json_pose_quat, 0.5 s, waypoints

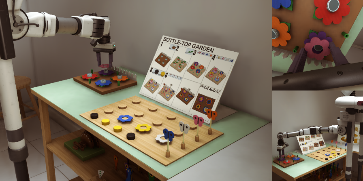R 884 186 79, 0 -1 -100, -31 95 -1, 55. Base. Camera -361 -993 601, 73 57 -37, 61 -79 0
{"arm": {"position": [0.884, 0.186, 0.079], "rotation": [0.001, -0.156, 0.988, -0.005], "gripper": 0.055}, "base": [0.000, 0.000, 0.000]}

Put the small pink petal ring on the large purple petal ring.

{"arm": {"position": [0.891, 0.189, 0.062], "rotation": [0.007, -0.154, 0.988, -0.005], "gripper": 0.046}}
